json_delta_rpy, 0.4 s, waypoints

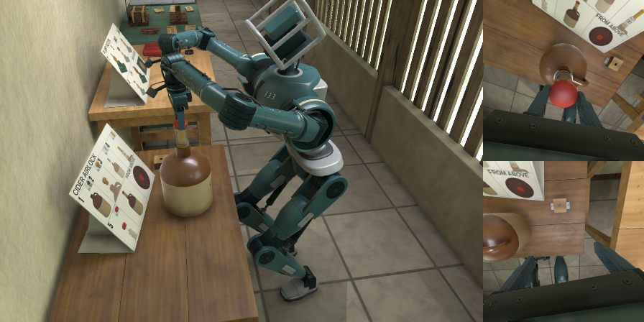R 402 -246 334, -1 0 -100, 0 -100 0, 110. L 432 23 357, 0 0 -100, 0 -100 0, 48. Base. Camera 595 1160 1006, -26 -77 -58, -95 32 -1

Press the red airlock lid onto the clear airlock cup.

{"right": {"position": {"x": 0.1, "y": 0.1, "z": -0.3}, "rotation": {"roll": 0.0, "pitch": -0.4, "yaw": 0.2}}, "left": {"position": {"x": 0.2, "y": 0.0, "z": -4.8}, "rotation": {"roll": 0.2, "pitch": 0.2, "yaw": 0.1}, "grip": 0.35}, "base": {"forward": 0.1, "left": 0.1, "turn_left": 0.0}}
